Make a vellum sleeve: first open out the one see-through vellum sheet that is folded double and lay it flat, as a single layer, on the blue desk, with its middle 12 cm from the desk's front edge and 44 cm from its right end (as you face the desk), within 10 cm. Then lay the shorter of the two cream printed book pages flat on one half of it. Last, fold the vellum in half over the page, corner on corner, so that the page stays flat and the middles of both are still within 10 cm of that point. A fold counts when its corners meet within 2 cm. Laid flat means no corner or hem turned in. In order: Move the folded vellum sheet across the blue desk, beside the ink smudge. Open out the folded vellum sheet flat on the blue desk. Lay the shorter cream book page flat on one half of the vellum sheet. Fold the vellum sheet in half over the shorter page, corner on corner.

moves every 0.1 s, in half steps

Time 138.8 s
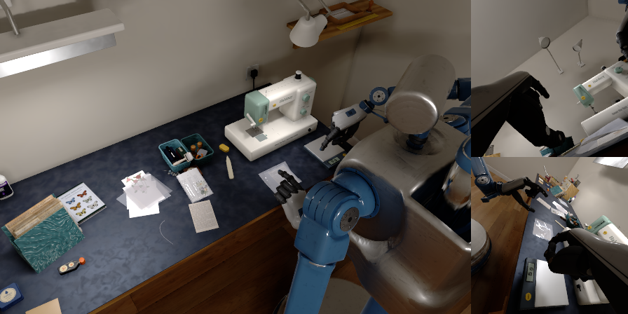C545 R621804582492600498403492477000t546610634i541656673m508557591r486553584l469554577e751709559 L550805520448514584507599488067t521494676i521373678m509438605r486442593l469444585e545807360

R475506497500502500500 L521506513501506499500
R451514495500504500500 L538514527501512499500
R425522495501506499500 L546520536500514500500
R411528495501508499500 L546520539500516500500
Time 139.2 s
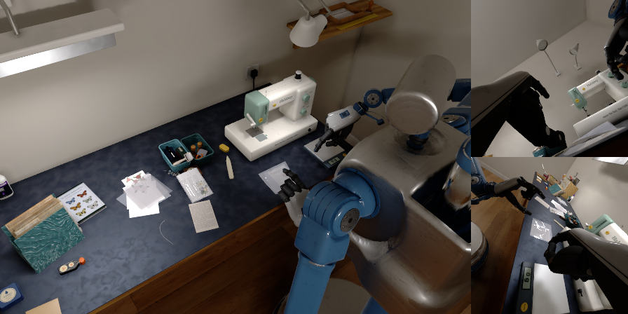C545 R613807581492600498402492479000t546610634i541656673m508557591r486553584l469554577e745713564 L556808525453513587507599488067t521494676i521373678m509438605r486442593l469444585e546809365

R403530492501508499500 L546518536499516499500e492514538
R401530490501508499500 L536514529500514500500
R403528492503508500500 L522508514
R408528492503508500500e420540541 L508500503
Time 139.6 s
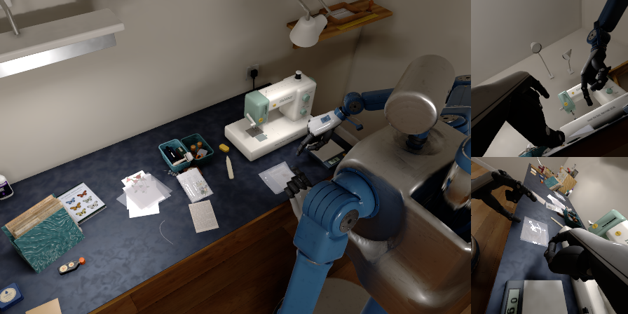C545 R593814581494600498401494485000t546610634i541656673m508557591r486553584l469554577e729723574 L564811531460513591506599488067t521494676i521373678m509438605r486442593l469444585e545811371

R422530489503506500500e429536533
R441532491503504500500e443528525
R463538491e462530512
R480538491e477524505
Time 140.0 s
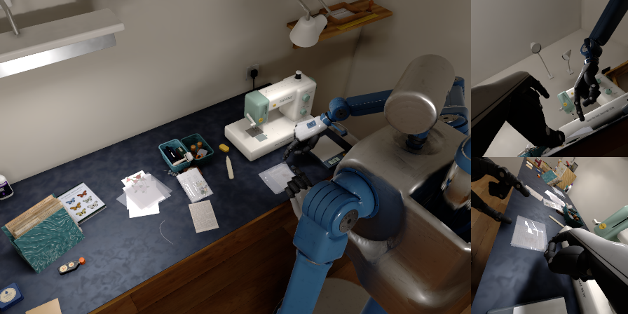C545 R580821579496600499401495488000t546610634i541656673m508557591r486553584l469554577e717729580 L564811531461514591506599488067t521494676i521373678m509438605r486442593l469444585e545811371

R493536493
R499532496
R501530499
R500526497
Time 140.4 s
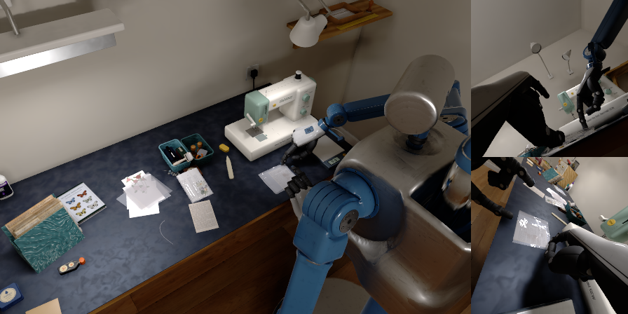C545 R579828579495600499401495488000t546610634i541656673m508557591r486553584l469554577e715733580 L564811531461514591506599488067t521494676i521373678m509438605r486442593l469444585e545811371

R500514497
R500504497
hold
hold
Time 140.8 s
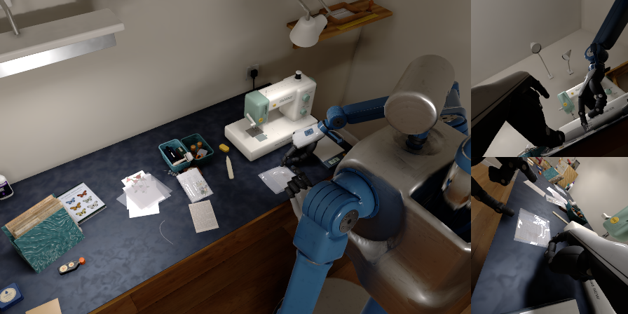C545 R580830579495600499401494488000t546610634i541656672m508557591r486553584l469554577e715734580 L564811531461514591506599488067t521494676i521373678m509438605r486442593l469444585e545811371

hold
hold
Ri501499500
hold
R500500497
R499502499
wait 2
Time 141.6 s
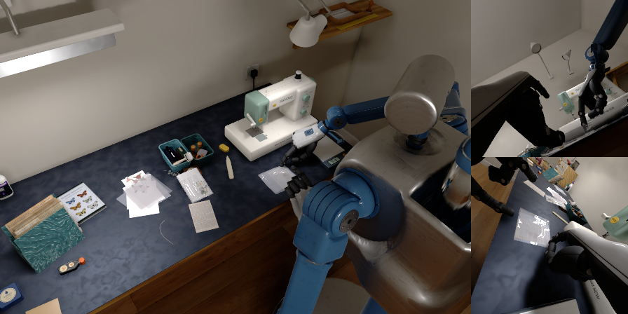C545 R579830579494600499401494488000t546610634i542656672m508557591r486553584l469554577e715734580 L564811531461514591506599488067t521494676i521373678m509438605r486442593l469444585e545811371

Ri499499500
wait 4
R501502499i499499501
hold
hold
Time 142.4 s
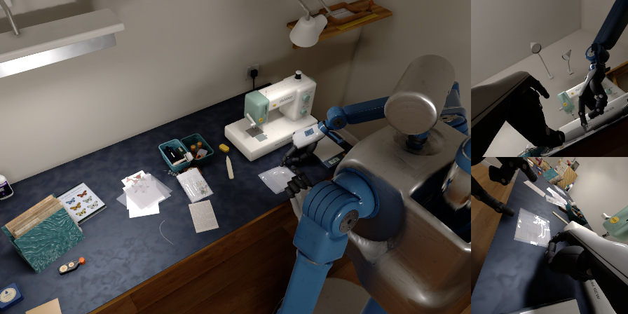C545 R579831579494600499401494488000t546610634i541657672m508557591r486553584l469554577e715734579 L564811531461514591506599488067t521494676i521373678m509438605r486442593l469444585e545811371

R500502497
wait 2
Ri500498501 L514500509
L529500522
Ri500498501 L538500530
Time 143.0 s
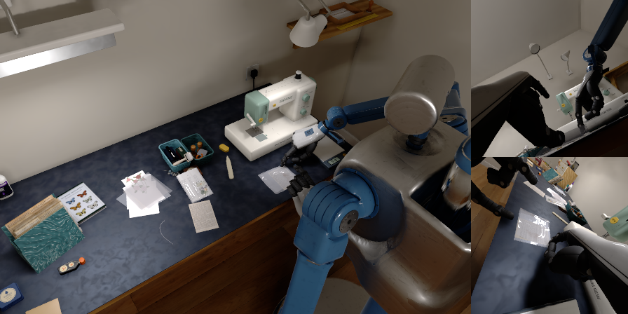C545 R579830579493600499401493488000t546610634i541656672m508557591r486553584l469554577e716734579 L568812534461513591506599488067t521494676i521373678m509438605r486442593l469444585e547812373

Ri500498501 L534500532
L517500529
L500500525
L487498524
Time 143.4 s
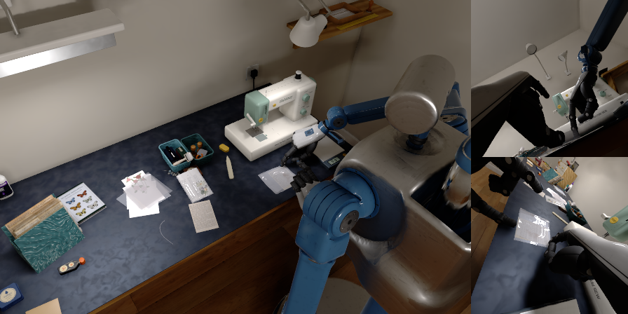C545 R579831579493600499401493488000t546610634i541656672m508557591r486553584l469554577e716734579 L571812540461513591506599488067t521494676i521373678m509438605r486442593l469444585e552814379

Ri499497501 L484498524e490504524
L483498525e488502525
L481498527e488504525
L480498528
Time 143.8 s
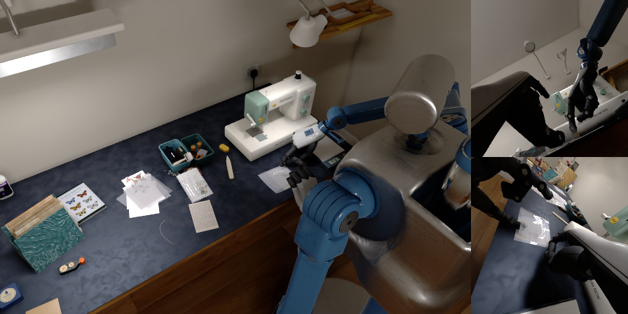C545 R579831579493600499401493488000t546610634i541656672m508557591r486553584l469554577e715734579 L567812546461513591506599488067t521494676i521373678m509438605r486442593l469444585e550815384

L480498528
L480496531
Ri500497501 L480498531
L478498529
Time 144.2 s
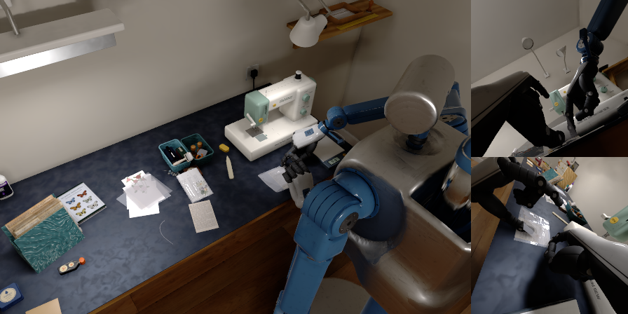C545 R579831579493600499401493488000t546610634i541656672m508557591r486553584l469554577e716734579 L563812553461513591506599488067t521494676i521373678m509438605r486442593l469444585e549816389

L478498527
L486498517
hold
hold
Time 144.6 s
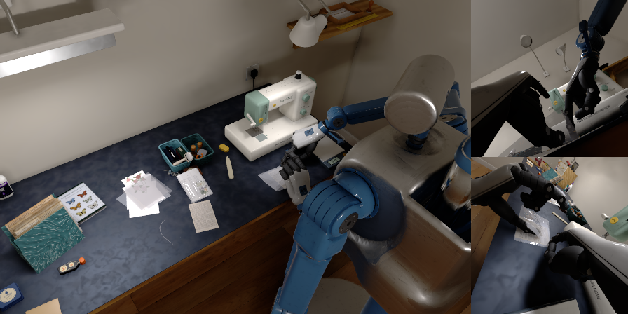C545 R579831579493600499401493488000t546610634i541656672m508557591r486553584l469554577e716734579 L561812556461514591506599488067t521494676i521373678m509438605r486442593l469444585e548816392

hold
hold
R501484499 Lt500496500i500503500
R501466499 Lt500493500i500506500
R501450499i500499500 Lt500490500i500509500
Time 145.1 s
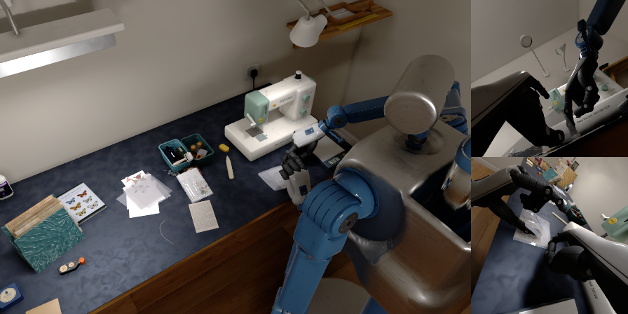C545 R580828579494600499401494488000t546610634i541654673m508557591r486553584l469554577e716733579 L561812556461514591506599488062t521491676i521376678m509438605r486442593l469444585e548816392

R501444499i500502499 Lt500489500i500510500
R504438501 Lt500489500i500511500
R506432503 Lt500489500i500511500
R507430504i500501500 L500498500t500490500i500511500
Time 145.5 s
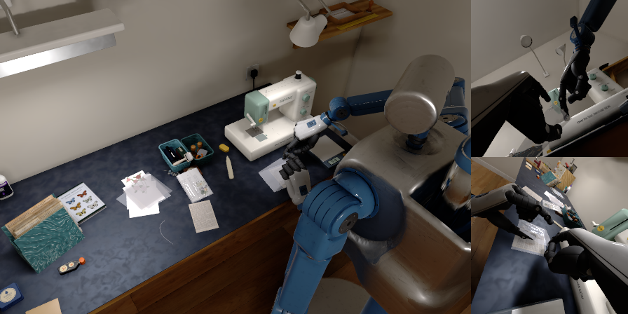C545 R581816579494600500401494488000t546610634i541655672m508557591r486553584l469554577e719728579 L561812556461514591506599488042t521477676i521390678m509438605r486442593l469444585e548816392

R507430504 L500498503t500491500i500511500
R507440502 L499498504t500493500i500505500
R506452503e507476502 L497498503t500498500i500504500
R503472500 L497498503t500498500
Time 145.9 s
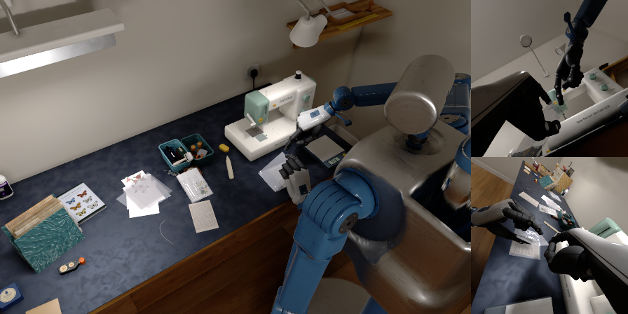C545 R582804580494600499401494488000t546610634i541656672m508557591r486553584l469554577e722723579 L561812557461514591506599488029t521468676i522399678m509438605r486442593l469444585e548816393

Li500504500
L499498501t500501500i500501500
Lt500499500i500501500
Li499499500
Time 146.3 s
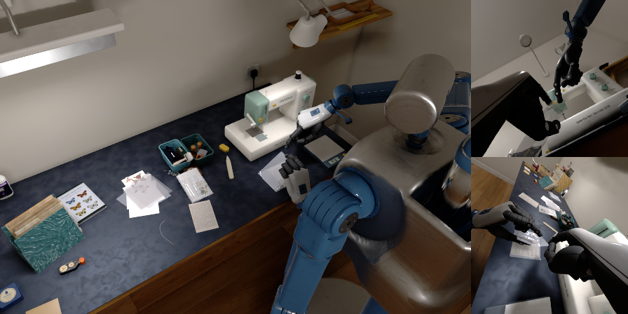C545 R582803581495600499401495488000t546610634i541656672m508557591r486553584l469554577e722722579 L560812557461514591506599488028t521468676i522401678m509438605r486442593l469444585e548816393

hold
hold
R493482490 L494498497t500499500i500503500
R486468486 L490498498t500496500i500505500
R482458481 Li500506500
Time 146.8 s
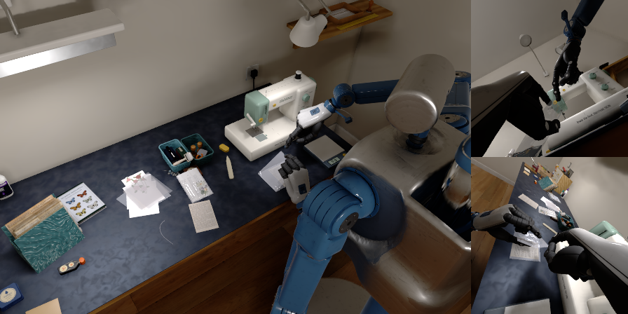C545 R581800579495600499401495488000t546610634i541656672m508557591r486553584l469554577e721722580 L560812557461514591506599488024t521466676i521402678m509438605r486442593l469444585e548816393

R483462483 L496498499t500496500i500506500
R490476487 Lt500497500i500506500
R496490493 Lt500497500i500506500
Lt500497500i500506500
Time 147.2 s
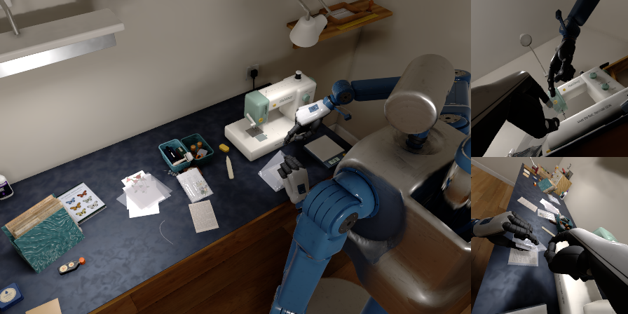C545 R579796577495600499401495488000t546610634i541656672m508557591r486553584l469554577e720721580 L559812558461514591506599488016t522462676i522409678m509438605r486442593l469444585e547816393

Lt500496500i501506500
R500498497 Lt500496500i501506500
Lt500496500i501506500
Lt499496500i500506500
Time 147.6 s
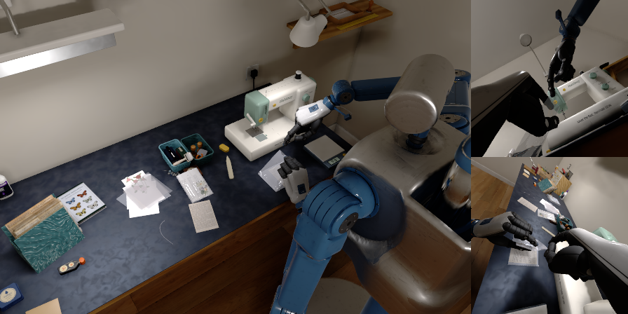C545 R579796577495600499401495488000t546610634i541656672m508557591r486553584l469554577e720721580 L559812558461514591506599488008t522457676i523417679m509438605r486442593l469444585e547816393

Lt499496500i500506500
Lt500496500i501506500
Lt500496500i501507499
Lt500496500i501507499
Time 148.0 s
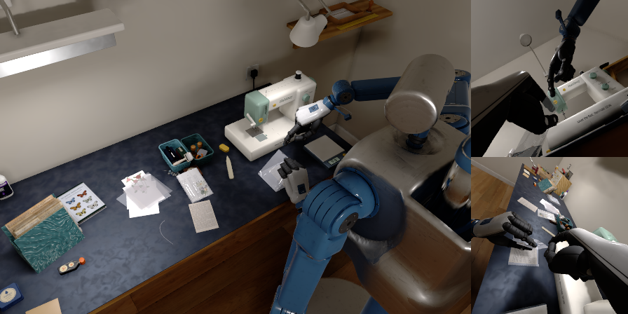C545 R579796577495600499401495488000t546610634i541656672m508557591r486553584l469554577e720721580 L559812558461514591506599488000t521452676i523424679m509438605r486442593l469444585e547816393

Lt500496500
Lt500495500i500504499
Lt500495500
Lt500495500
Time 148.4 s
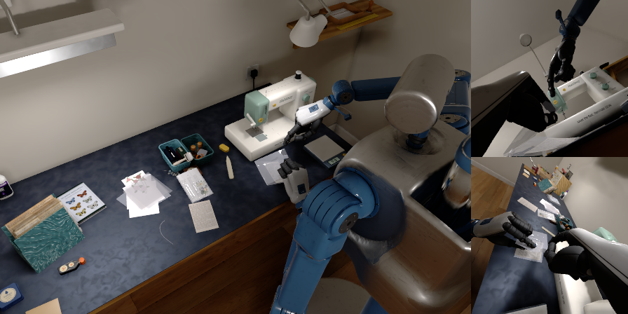C545 R579796577495600499401495488000t546610634i541656672m508557591r486553584l469554577e720721580 L559812558461514591506599488000t521449677i524428678m509438605r486442593l469444585e547816393

Lt500494500
Lt500493499
Lt500497499i500501500
Lt501493498i501507498m500500499r500500499l501500499
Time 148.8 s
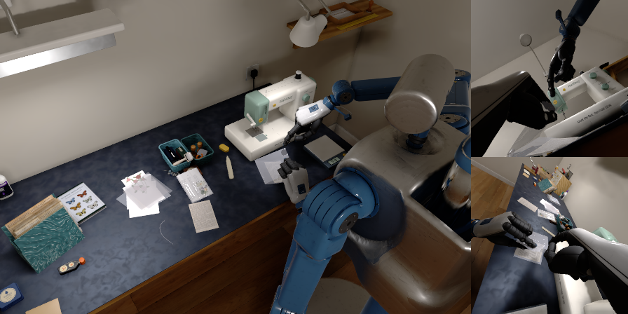C545 R579796577495600499401495488000t546610634i541656672m508557591r486553584l469554577e720721580 L559812558461514591506599488000t521446677i523426679m509438605r486442593l469444585e547816393

Lt501488496i502512496m500500496r500500496l501499496
Lt502484495i503515495m500501495
Lm500500495r500500496l501499496
Lm500500495r500500496l501499497
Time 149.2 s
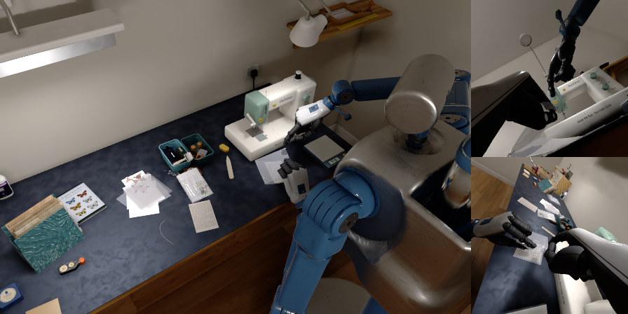C545 R579796577495600499401495488000t546610634i541656672m508557591r486553584l469554577e720721580 L559812558461514591506599488000t522446677i525428678m509439600r486442589l470443581e547816393

Lm500500496r500499496l501499497
Lt501484495m500500496r500499496l500499497
Lm500500496r500499496l500499497
Lm500500496r500499496l500499497
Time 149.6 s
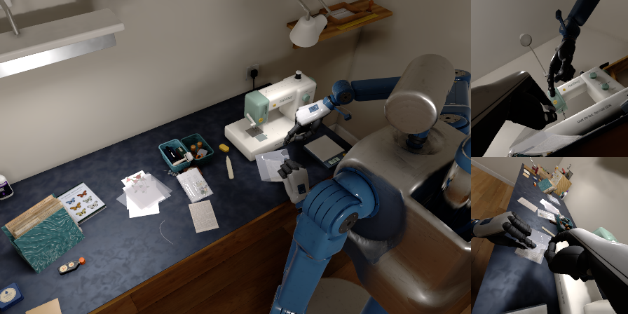C545 R579796577495600499401495488000t546610634i541656672m508557591r486553584l469554577e720721580 L559812558461514591506599488000t521446677i525428678m509438595r486442584l469442576e547816393

Lm500500496r500499496l500499497
Li501514495m500499497l500499497
Lm500498498r499498498
Lt503483495m500498498r499498498
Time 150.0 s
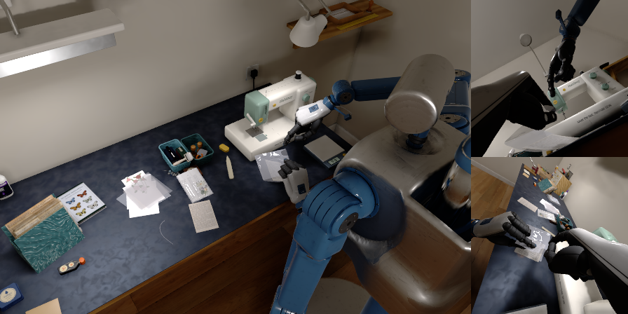C545 R579796577495600499401495488000t546610634i541656672m508557591r486553584l469554577e720721580 L559812558461514591506599488000t519447677i524429678m509438591r486441581l469440573e547816393

hold
hold
hold
hold
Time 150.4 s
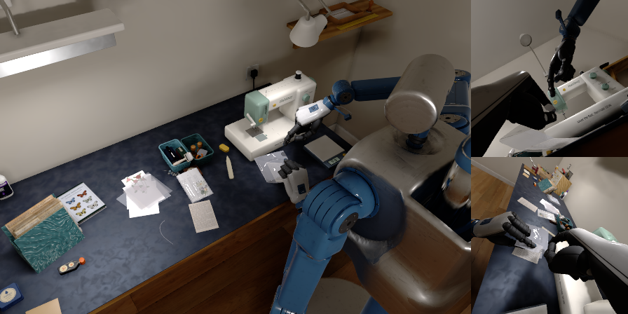C545 R579796577495600499401495488000t546610634i541656672m508557591r486553584l469554577e720721580 L559812558461514591506599488000t519447677i524429678m509436589r485439579l469440572e547816393

hold
hold
hold
hold
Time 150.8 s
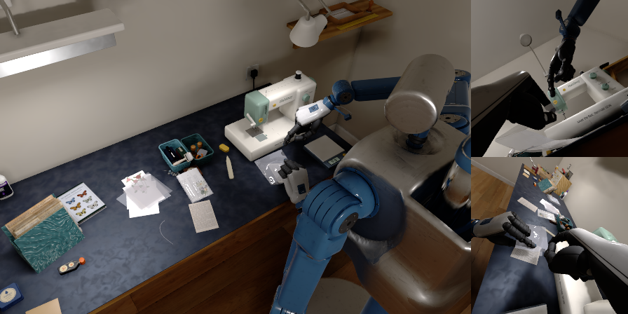C545 R579796577495600499401495488000t546610634i541656672m508557591r486553584l469554577e720721580 L559812558461514591506599488000t518447677i524429678m509436589r485439579l469440572e547816393

hold
hold
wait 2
R497516494
R492536491
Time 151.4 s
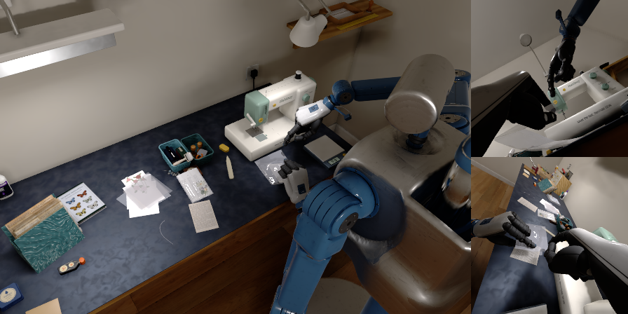C545 R579796577495600499401495488000t546610634i541656672m508557591r486553584l469554577e720721580 L559812558461514591506599488000t518447677i524429678m509436589r485439579l469440572e547816393

R492550489501502499500
R490550490
R493544490
R496536490
